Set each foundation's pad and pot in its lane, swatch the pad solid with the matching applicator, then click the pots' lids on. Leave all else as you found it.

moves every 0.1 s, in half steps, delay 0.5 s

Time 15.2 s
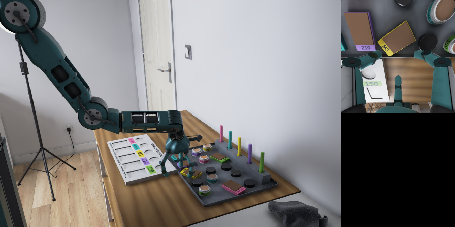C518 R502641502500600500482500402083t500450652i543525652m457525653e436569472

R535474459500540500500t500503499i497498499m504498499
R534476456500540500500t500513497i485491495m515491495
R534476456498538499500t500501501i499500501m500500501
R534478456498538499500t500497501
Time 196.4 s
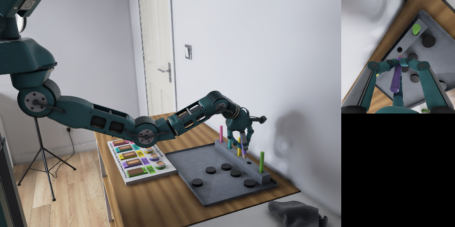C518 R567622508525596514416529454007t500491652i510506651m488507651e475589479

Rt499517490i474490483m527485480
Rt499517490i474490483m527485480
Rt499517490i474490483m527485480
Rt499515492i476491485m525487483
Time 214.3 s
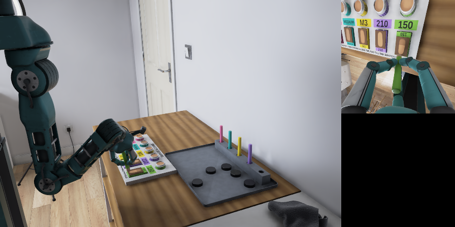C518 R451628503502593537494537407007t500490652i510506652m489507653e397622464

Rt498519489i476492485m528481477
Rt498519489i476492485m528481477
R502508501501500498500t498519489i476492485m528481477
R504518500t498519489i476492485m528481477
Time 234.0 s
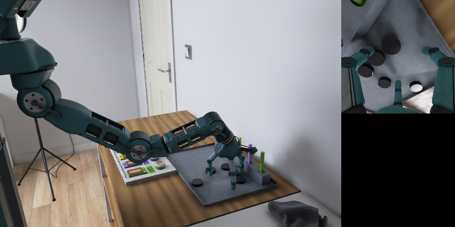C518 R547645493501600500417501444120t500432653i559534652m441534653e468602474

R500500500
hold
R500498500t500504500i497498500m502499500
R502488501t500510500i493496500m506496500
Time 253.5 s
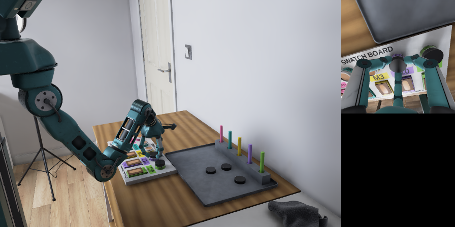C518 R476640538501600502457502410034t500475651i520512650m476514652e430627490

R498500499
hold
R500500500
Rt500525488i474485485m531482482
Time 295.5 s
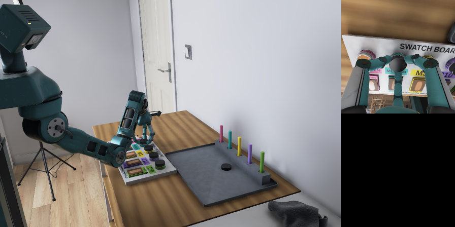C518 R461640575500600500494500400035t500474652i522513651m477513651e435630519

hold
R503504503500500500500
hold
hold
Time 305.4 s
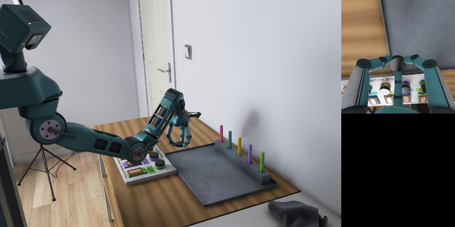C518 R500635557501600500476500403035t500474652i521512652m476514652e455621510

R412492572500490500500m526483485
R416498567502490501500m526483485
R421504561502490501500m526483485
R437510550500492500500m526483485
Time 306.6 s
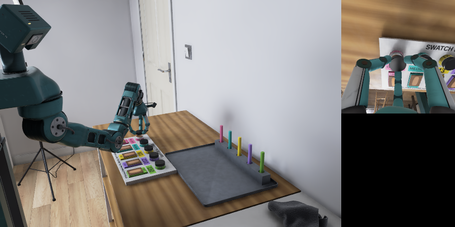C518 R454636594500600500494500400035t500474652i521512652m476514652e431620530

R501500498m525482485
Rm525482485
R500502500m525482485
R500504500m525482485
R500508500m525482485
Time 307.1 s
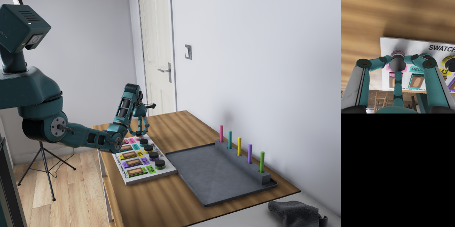C518 R454636594500600500495500400035t500474652i521512652m476514652e431620530

R501510498m525482485
R501512498m525482485
R500510500m525481485
R500508500m525481485
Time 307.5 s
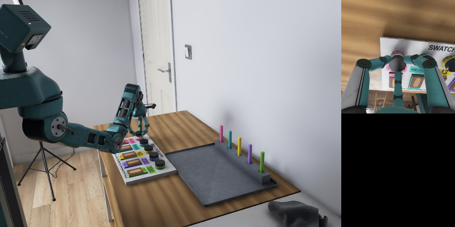C518 R454637594500600500495500400035t500474652i521512652m476514652e431620529

Rm525481485
R500502500m525481485
Rm525481485
R498500499498500499500m525481485
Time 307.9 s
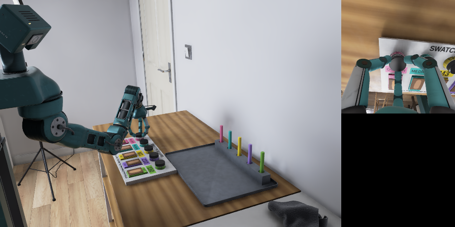C518 R454639593500600500495500400035t500474652i521512652m476514652e430622529

Rt499522490m525481485
R500500500t499522490m525481485
Rt499525487i472484482m529479481
R500506500t499528486i469483479m532477478
R500512500t499528485i469482479m533477477
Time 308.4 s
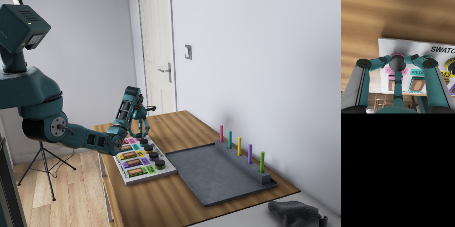C518 R454640594500600500495500400035t500474652i521512652m476514652e430622529

R500518500m533477477
R501526498m533477477
R501530498t499528486m532477478
R500534500i468482478
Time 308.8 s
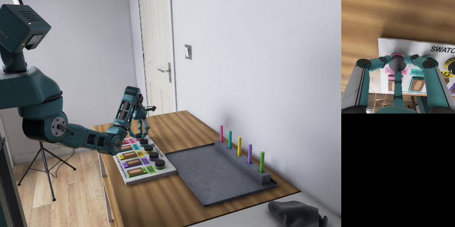C518 R454640593500600499495499400035t500474652i521512652m476514652e430622529

R500534500
R500536500
hold
R500534500
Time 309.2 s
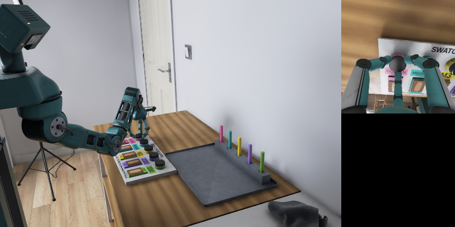C518 R454640594501600501495501400034t500475651i520512651m476514651e430622528

R500526500
R501516498
R501506498
R500498500
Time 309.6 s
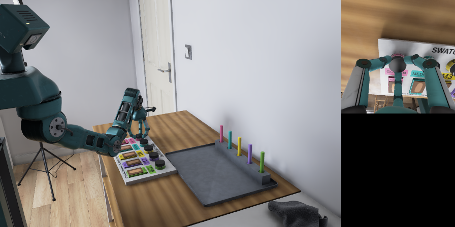C518 R454641594501600502495502400034t500475651i520512651m477514651e430623528

R500494500
hold
R499496497
hold
hold
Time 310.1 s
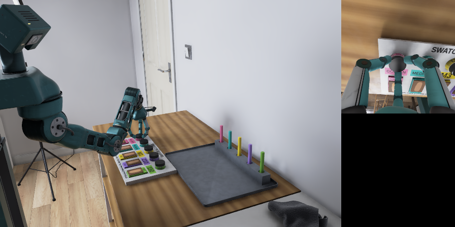C518 R454640594500600500495500400034t500474652i520512651m476514651e430622528

hold
R501502498
R500506500
R501506498
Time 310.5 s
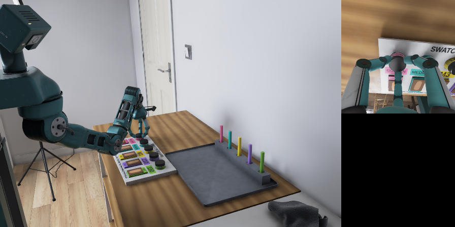C518 R454640594500600500495500400034t500474652i520512651m476514651e430622529

R501504498
hold
hold
R498504499t500515494i483490491m519489491
Rt500501500i499500500m501500500
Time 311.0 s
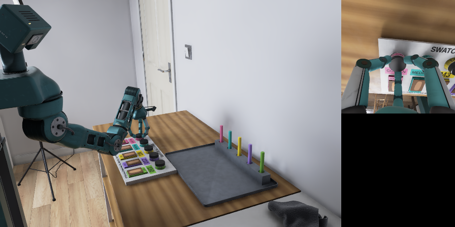C518 R454640594500600500495500400034t500474652i520512651m476514651e430622529

R500504500500498500500t500499500i501500500m499500500
R500502500t500499500i501500500m499501500
R500490500t500498500i501500500m499501500
R500472500t500498500i501501500m498501500
R500444500500498500500t500491500i509505500m492504500
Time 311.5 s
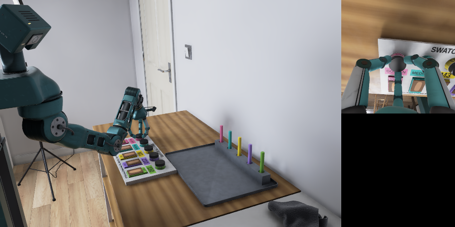C518 R454640594500600500495500400035t500474652i520512651m476514651e430622528

R500420500500496500500t500486500i514508500m488507500
R500406500500494500500t500482500i518510500m485509500
R500404500500492500500t500483500i517510500m485509500
R500410500500492500500t500489500m490506500
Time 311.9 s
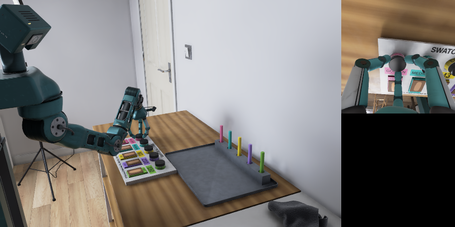C518 R454639593500600500495500400040t500471652i523513652m474515652e430621529

R501420498500494500500
R501438498500496500500
R500454500
R499474502500498500500
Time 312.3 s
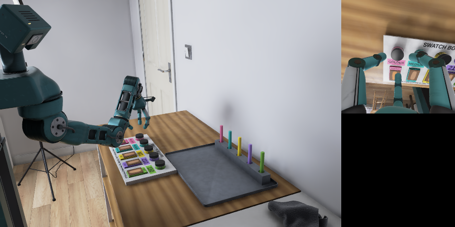C518 R454625593500600500498500400066t500458652i535520652m464521652e433613533

R500488500
R500496500
hold
hold
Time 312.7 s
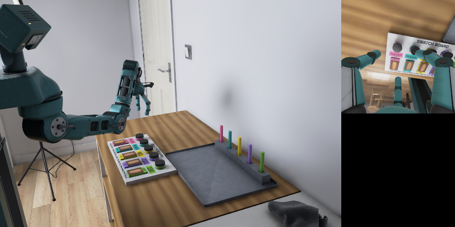C518 R454608593501600500503500400089t500447652i546526652m454527652e435601538

hold
hold
hold
hold
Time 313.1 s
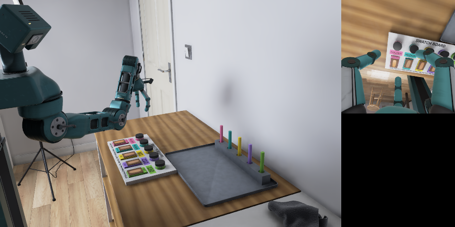C518 R454604593501600500504500400090t500447652i546527652m454527652e436598538

hold
hold
hold
hold
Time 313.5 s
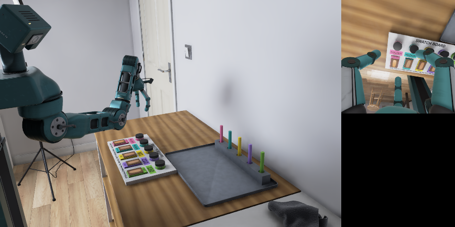C518 R454604594501600500504500400090t500447652i546527652m454527652e436598538

hold
hold
hold
hold
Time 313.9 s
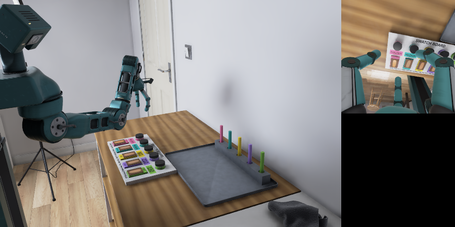C518 R454604594501600500504500400090t500447652i546527652m454527652e436598538

done
